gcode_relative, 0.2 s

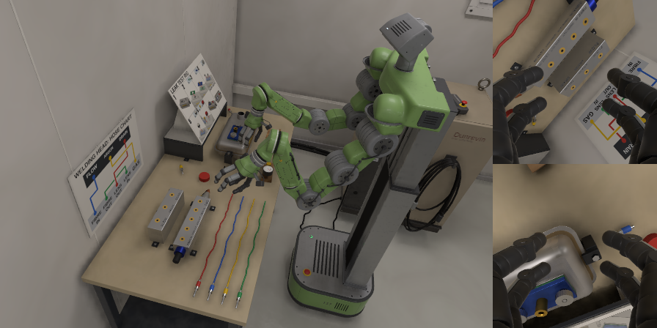R 571 -29 144, 15 9 -98, 37 92 14, 56, tips 18 -36 146, 18 36 146, -18 36 146, -18 -36 146. L 561 396 250, 60 24 -76, 51 62 59, 64, tips 18 40 147, 18 -40 147, -18 -39 146, -18 39 146. Base. Camera 345 1250 1136, 13 -74 -66, -97 -23 7

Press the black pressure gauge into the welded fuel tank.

T1 G91 G1 X-38.8 Y24.2 Z-12.2 A-2.6 B-7.9 C22.2 S56.0
T2 G91 G1 X0.0 Y0.0 Z0.0 A0.0 B0.0 C0.0 S64.3
